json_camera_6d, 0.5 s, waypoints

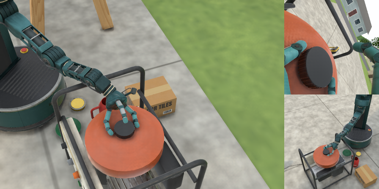R -73 127 1444, 33 85 -41, -76 -1 -65, 108, tips 0 -66 152, 50 29 153, -55 32 153. Camera 1736, 1 -65 -76
{"arm": {"position": [-0.073, 0.127, 1.444], "rotation": [0.557, -0.525, -0.644, -0.762, -0.014, -0.647], "gripper": 0.108, "thumb": [0.000, -0.066, 0.152], "index": [0.050, 0.029, 0.153], "middle": [-0.055, 0.032, 0.153]}}

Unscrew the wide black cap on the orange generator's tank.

{"arm": {"position": [-0.073, 0.126, 1.444], "rotation": [0.541, -0.454, -0.707, -0.825, -0.127, -0.550], "gripper": 0.105, "thumb": [0.000, -0.061, 0.152], "index": [0.053, 0.030, 0.153], "middle": [-0.052, 0.030, 0.153]}}
